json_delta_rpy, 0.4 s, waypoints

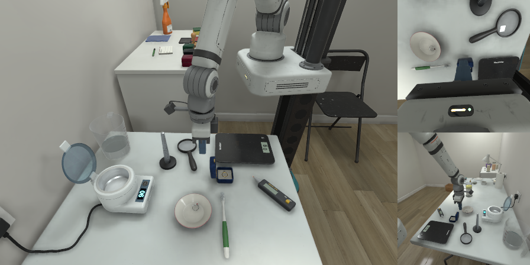R 389 461 135, 0 0 -100, -13 -99 0, 0. Camera 419 914 568, -4 -78 -63, -100 7 -3

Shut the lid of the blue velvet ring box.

{"arm": {"position": {"x": -0.8, "y": -0.3, "z": -30.5}, "rotation": {"roll": -0.5, "pitch": -1.4, "yaw": -0.1}}}
